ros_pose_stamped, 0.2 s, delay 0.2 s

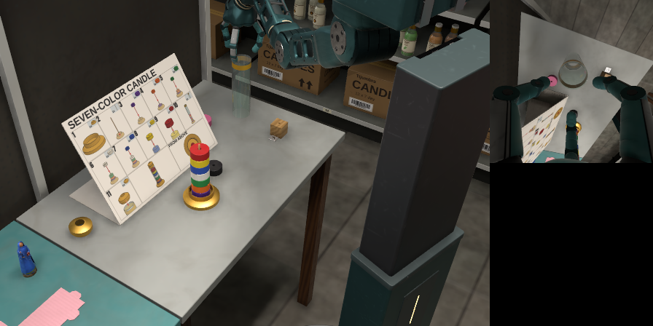R 672 -175 243, 2 0 -100, -99 -10 -2, 78, tips 0 -47 152, 41 24 153, -41 24 152. Base. Camera -552 796 1114, 59 -48 -64, -62 -78 1
pose: {position: {x: 0.6717, y: -0.1752, z: 0.2429}, orientation: {x: -0.742, y: 0.670, z: -0.008, w: 0.010}}
gripper: {position: 0.0779}
thumb: {thumb_x: 0.0000, thumb_y: -0.0473, thumb_z: 0.1525}
index: {index_x: 0.0409, index_y: 0.0236, index_z: 0.1526}
middle: {middle_x: -0.0410, middle_y: 0.0237, middle_z: 0.1525}
base: {forward: 0.0000, left: 0.0000, turn_left: 0.000}

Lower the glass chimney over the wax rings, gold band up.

pose: {position: {x: 0.6811, y: -0.1915, z: 0.2303}, orientation: {x: -0.725, y: 0.689, z: -0.001, w: -0.001}}
gripper: {position: 0.0783}
thumb: {thumb_x: 0.0000, thumb_y: -0.0475, thumb_z: 0.1525}
index: {index_x: 0.0413, index_y: 0.0234, index_z: 0.1528}
middle: {middle_x: -0.0410, middle_y: 0.0235, middle_z: 0.1527}
base: {forward: 0.0002, left: 0.0000, turn_left: 0.000}
